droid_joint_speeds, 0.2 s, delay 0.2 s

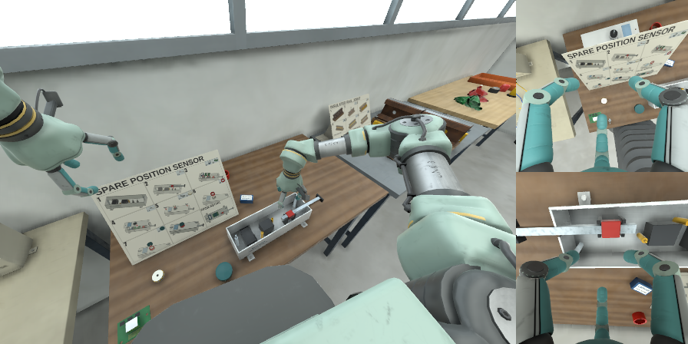R joints 93 50 -115 107 -123 79 149, 477 -291 107, 7 -4 -100, 37 93 -1, 75, tips 0 -46 147, 39 21 147, -40 23 147. L joints 116 48 -89 118 -125 113 -31, 488 217 412, 40 2 -92, 41 -90 16, 79, tips 0 52 147, 40 -23 147, -38 -22 147. Torso joints 481. Base. Head -20 43. Camera 103 -29 671, 68 -25 -69, -34 -94 0

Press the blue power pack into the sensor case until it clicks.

[-0.15, -0.71, 0.09, -1.00, 0.42, 0.02, -1.12, 0.45, 0.000, 0.000, 0.000, 0.000, 0.000, 0.000, 0.000, 0.000, 0.000, -0.42, 0.32, -0.12, 0.48, -0.11, -0.24, 0.12, 0.63, 0.000, -0.034, -0.005, -0.033, 0.019, -0.010, 0.040, 0.023, -0.010, 0.000, 0.000, 0.000, 0.00, 0.00, 0.00]
